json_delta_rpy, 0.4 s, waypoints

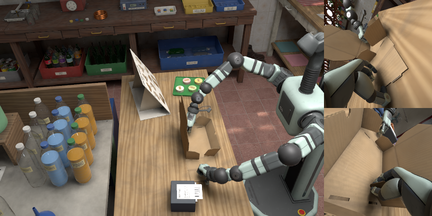R 624 -76 835, 14 -5 -99, 48 88 2, 0, tips 14 33 103, 18 43 104, 3 42 103, -10 41 101. L 605 238 823, 24 -11 -96, -24 96 -17, 27, tips 13 -12 91, 13 -66 92, 5 -37 63, -9 -33 56. Base. Camera 831 1120 2069, -4 -75 -65, -99 9 -5

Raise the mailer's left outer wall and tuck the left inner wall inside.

{"right": {"position": {"x": -1.4, "y": -3.1, "z": -21.6}, "rotation": {"roll": -0.4, "pitch": 1.0, "yaw": 0.0}, "thumb": {"thumb_x": 1.9, "thumb_y": 20.2, "thumb_z": -8.9}, "index": {"index_x": -1.4, "index_y": -10.2, "index_z": -4.6}, "middle": {"middle_x": 1.4, "middle_y": -4.1, "middle_z": -1.7}, "ring": {"ring_x": 0.1, "ring_y": -0.7, "ring_z": -0.3}}, "left": {"position": {"x": 0.6, "y": -7.4, "z": 4.7}, "rotation": {"roll": -0.7, "pitch": 0.3, "yaw": -0.9}, "grip": 0.15, "thumb": {"thumb_x": 5.1, "thumb_y": -4.0, "thumb_z": -0.9}, "index": {"index_x": -0.1, "index_y": 0.4, "index_z": 0.2}, "middle": {"middle_x": 0.0, "middle_y": -0.2, "middle_z": -0.6}, "ring": {"ring_x": 0.0, "ring_y": 0.0, "ring_z": 0.1}}, "base": {"forward": 0.0, "left": -0.1, "turn_left": 0.0}}
